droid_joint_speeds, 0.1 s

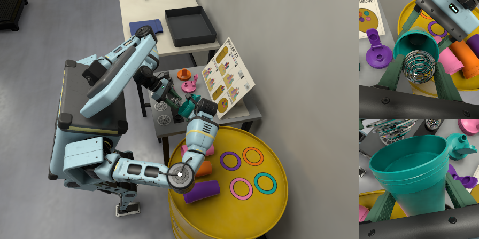R joints 121 30 -82 92 -65 73 -77, 509 -22 174, -12 54 -83, 68 65 33, 74. L joints 133 32 -84 137 -121 78 -99, 438 14 237, 68 -40 -62, -51 -86 1, 48. Torso joints 398. Base. Camera 289 -697 1078, 13 58 -80, 98 -21 1

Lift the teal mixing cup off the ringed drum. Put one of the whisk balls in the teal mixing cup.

[0.00, -0.01, 0.00, -0.01, 0.00, 0.00, -0.01, 0.42, -0.17, -0.05, -0.15, -0.18, -0.25, -0.13, -0.09, 0.65, 0.000, 0.000, 0.000, 0.00]
